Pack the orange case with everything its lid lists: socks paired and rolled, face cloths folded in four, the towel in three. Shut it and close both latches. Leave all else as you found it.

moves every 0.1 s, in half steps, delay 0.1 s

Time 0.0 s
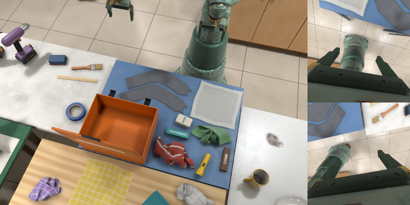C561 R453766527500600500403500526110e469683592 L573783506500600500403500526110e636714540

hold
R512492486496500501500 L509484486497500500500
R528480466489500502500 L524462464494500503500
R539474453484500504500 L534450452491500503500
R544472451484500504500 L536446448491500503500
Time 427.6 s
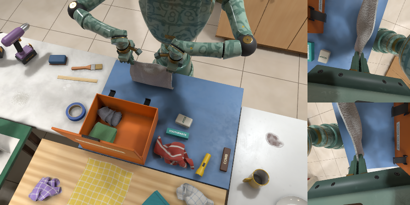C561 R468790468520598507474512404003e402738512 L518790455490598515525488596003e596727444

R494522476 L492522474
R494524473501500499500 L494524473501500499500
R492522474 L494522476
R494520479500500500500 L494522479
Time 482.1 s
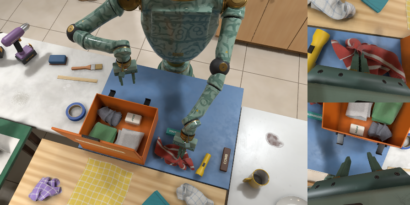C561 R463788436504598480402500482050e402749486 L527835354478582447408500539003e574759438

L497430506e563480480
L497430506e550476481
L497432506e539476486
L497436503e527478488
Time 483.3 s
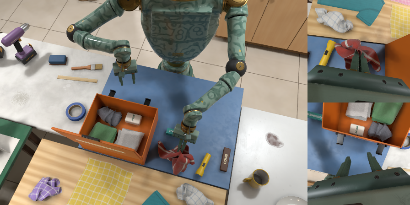C561 R463788436504598480402500482050e402749486 L527813354478582447408500539003e590753433

L500500503
hold
hold
hold
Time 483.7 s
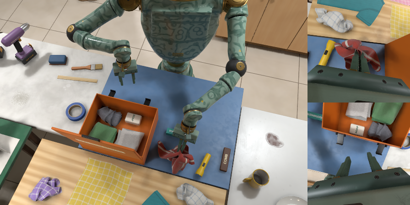C561 R463788436504598480402500482050e402749486 L526813355478582447408500539003e590753433

hold
hold
hold
hold
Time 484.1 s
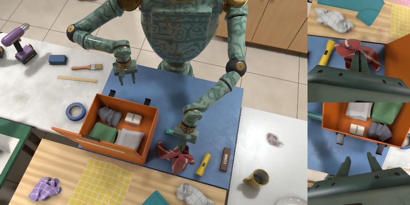C561 R463788436504598480402500482050e402749486 L526813355478582447408500539003e590753433

hold
R506498495494494497500 L498472504
R513496491490488495500 L498446510500502500500
R514496492489486497500 L500436511
R515494489487484495500 L498438510500502500500
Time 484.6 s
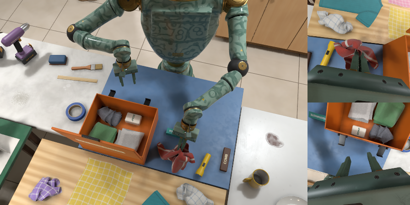C561 R465788435506597477403501478050e402750486 L526808356477582447408500539003e593751432

R516494488487484495500 L495438510
R516494488489486497500 L497436511500502500500
R516496491489486497500 L498436510
R516494491487484495500 L497438511499502501500e513468491
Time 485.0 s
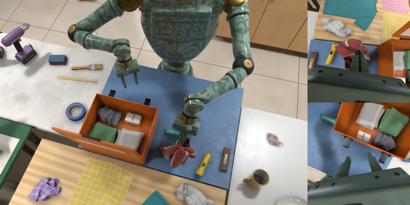C561 R468787432512594469406501466050e402752488 L526794358477582447409500540003e597746430

R515494489487484495500 L497438511
R515494489487486495500 L497438511
R516494491489486494500 L497438511500502500500
R517494489489486494500 L498438510
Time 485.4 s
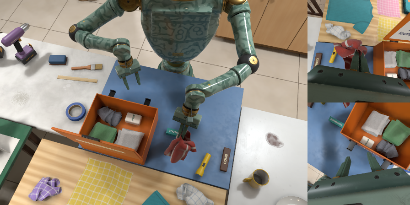C561 R471786430519591462410501455050e402754490 L525780360476581447409500541003e600739428

R519494488488484492500 L501438513500502500500
R520492489486482491497e502514517 L502438514500504500500
R519492488485482490500 L504436516500506500500
R519492488486484488500 L502436517501506499500
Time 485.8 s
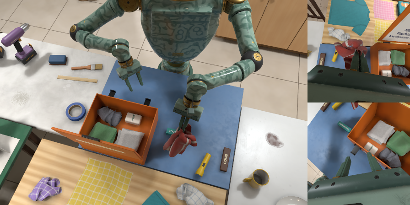C561 R475785427529585457417501444050e403756493 L525766363475581447410500543003e602733427

R520492489486484488500 L502438517501504499500
R520492489486482488500 L504438516503504500500
R520490489485482487500 L505438517501504501500
R520490489485482487500 L505438517500504500500
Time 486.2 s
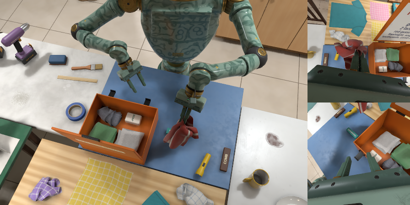C561 R480783425543578454425501434047e403758496 L526752366473581449411500546003e603725426

R520492489486482488497 L502436517501506499500
R520492489486482488500 L504436519501506499500
R524490491486482483500 L509446524503508497500
R527488494485482478500 L517454533506510497500
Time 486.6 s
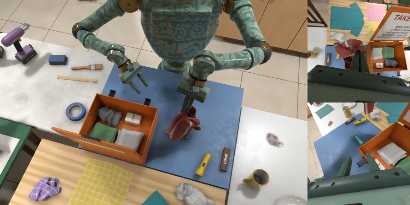C561 R484781422556568453436500424044e404760499 L527738370472582450413500550003e605717426

R527486494484482477500 L521456535507510496500
R527484494485480478500 L520456536507510496500
R526484492485480478500 L520456536506510495500
R524486491484482477500e523532504 L523460536506512495500
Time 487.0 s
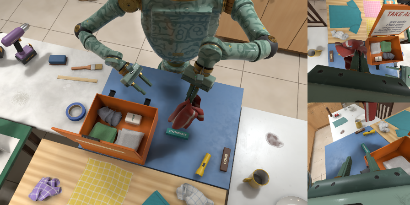C561 R490778420573552456448501415044e406763501 L531728377470585456417500556003e609710428

R523490492485484475500 L531472545509514495500
R520492495488486476500 L539488554510516493500
R519492494488486476500 L543494555509518492500
R516492494490488477500 L541496552509518492500
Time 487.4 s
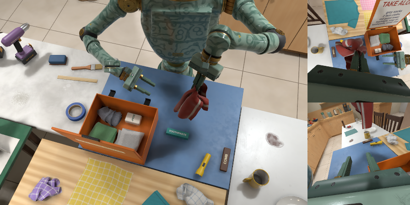C561 R495776419586532461459501409044e411770501 L537722387470588464423500564003e615705430

R510496496493494487500 L524498532
L508500512503504497500
hold
R500498500500500500500
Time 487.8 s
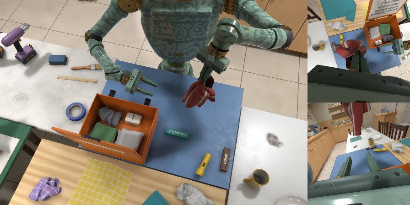C561 R497775418591521465464500407044e416775501 L543722394470591470429500570003e621703433

R501498501
hold
hold
hold
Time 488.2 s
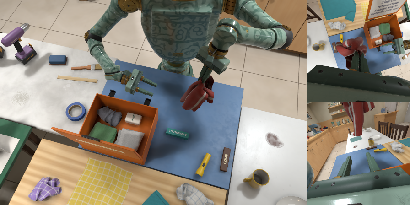C561 R498775418591521465464500407044e416775501 L543722394471591470429500570003e621703433

hold
hold
hold
hold
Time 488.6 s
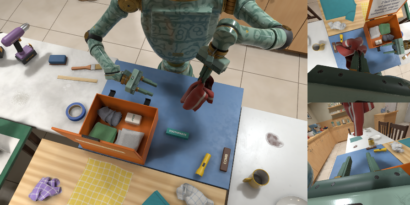C561 R498775418591521465464500407044e416775501 L543722394471591470429500570003e621703433

hold
hold
hold
hold
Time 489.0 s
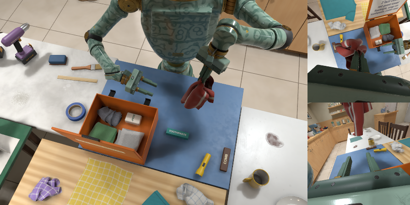C561 R497775418591521465464500407044e416775501 L543722394471591470429500570003e621703433

hold
hold
hold
hold
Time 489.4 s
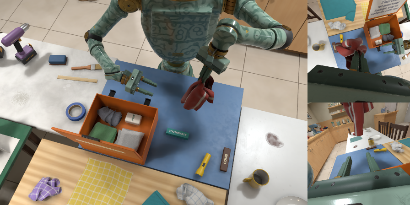C561 R497775418591521465464500407044e416775501 L543722394471591470429500570003e621703433

hold
hold
hold
hold
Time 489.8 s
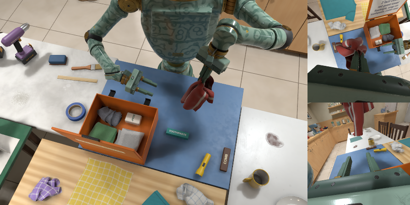C561 R497775418591521465464500407044e416775501 L543722394471591470429500570003e621703433

hold
hold
hold
hold
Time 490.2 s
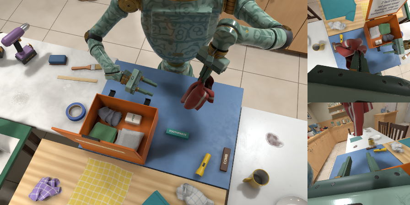C561 R497775418591521465464500407044e416775501 L543722394471591470429500570003e621703433

hold
hold
R506498500499502499500 L501500504500490500500
R513496499499504496500 L504500507500482500500
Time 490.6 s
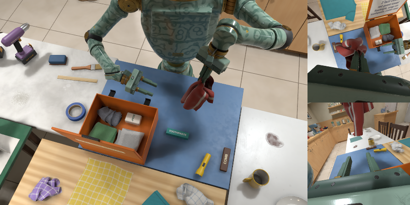C561 R497775418591521465464500407044e416775501 L543722394471591470429500570003e621703433

R514494501499504496500 L504498510500478500500
R513494499499504499500 L504498510500478503500
R514496498499506499500 L503500509501478501500
R516496499499506496500 L504498507500478500500
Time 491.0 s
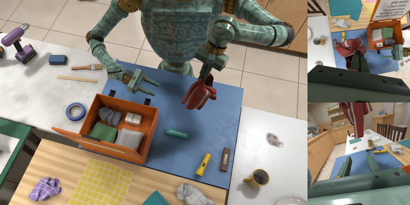C561 R500774417591519462462500408044e417777502 L544722396475590465419500558003e621700434

R514496501499504496500 L504498510500478500500
R513494499497504497500 L504498510500478500500
R514494498497506497500 L504500510500478500500
R516496499499506499500 L504500510500478500500
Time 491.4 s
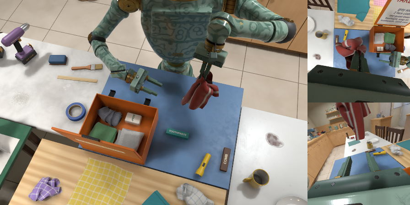C561 R503773417590516458458500409044e420779502 L544722398481590462410500543003e621696435

R514496501499504499500 L504498510500476500500
R513496499499504496497 L504498510500476500500
R513496499499506496497 L504498510501478499500
R514494498 L504500510501478499500
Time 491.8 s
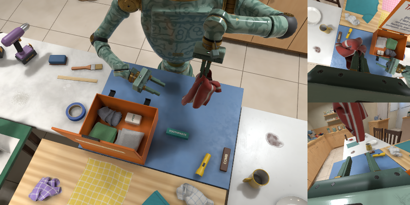C561 R507773416588513455455500411041e422781502 L545722400489590459404500527003e620691436

R516494499499504499500 L504500510500478500500
R514494501497506497500 L504498510500478500500
R514496501499506496500 L504498510500478500500
R513496499500504497500 L504498510500478500500
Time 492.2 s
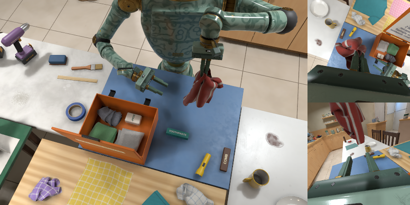C561 R510772416587511451451499413041e425783503 L546722402496591458400500510003e618685438

R514496498499504499500 L504500510500478500500e490484504
R514496498497506497500 L504500510500476500500
R514496501499506496500 L504498510500476500500
R513496502500504497500 L502498511500480500500
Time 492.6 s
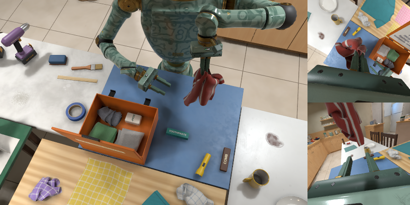C561 R513771415585508448448500415041e429785503 L547722404503591458400500492003e616681439

R508496500499502499500 L501498507500488500500
hold
hold
hold
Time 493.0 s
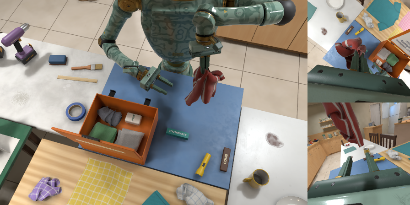C561 R515770415584507446446500416041e431787504 L547722405508591458402500482003e614678441

hold
hold
hold
hold
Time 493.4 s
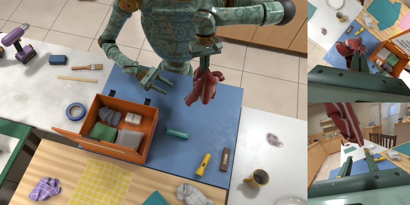C561 R515770415584507446446500416041e431787504 L547722405508591458402500483003e614678441

hold
hold
hold
hold
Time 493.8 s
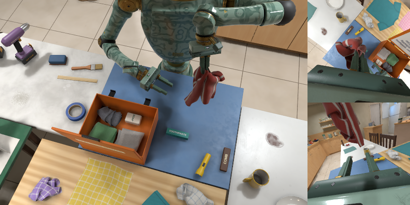C561 R515770415584507446446500416041e431787504 L547722405508591458402500483003e614678441

R512496495500510500496
R523494490500520500494
R527492488501524501500
R526490490501524501497
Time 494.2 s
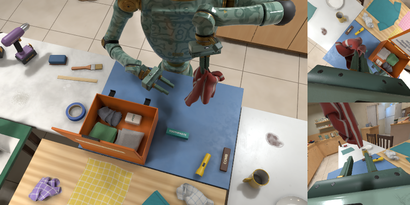C561 R517770414580507440440500420035e438790506 L547722405508591458402500483003e614678441

R524492488500524500500
R524492488500524500497
R526492490501524501500
R523492490501522501500
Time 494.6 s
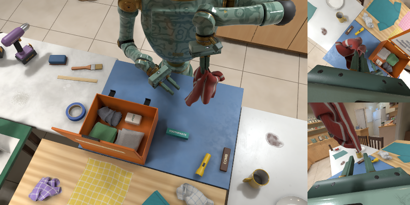C561 R523768411567507427426500432029e459796511 L547722405508591458402500483003e614678441

R513494493501514501500e539502507
Re476502489
R499500501e448500480
R503500500500502500497e461500482
